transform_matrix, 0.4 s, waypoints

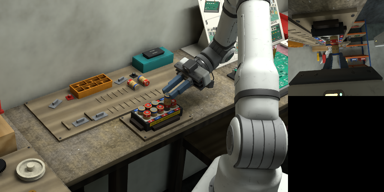R 392 -243 91, 33 86 -38, -93 36 0, 21. Camera -92 792 848, 40 -72 -56, -86 -51 5
matrix: -0.137 -0.934 0.330 0.392 -0.353 0.358 0.864 -0.243 -0.925 0.002 -0.379 0.091; gripper: 0.021

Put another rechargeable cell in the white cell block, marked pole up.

matrix: -0.140 -0.934 0.328 0.392 -0.355 0.357 0.864 -0.243 -0.924 0.004 -0.382 0.086; gripper: 0.011
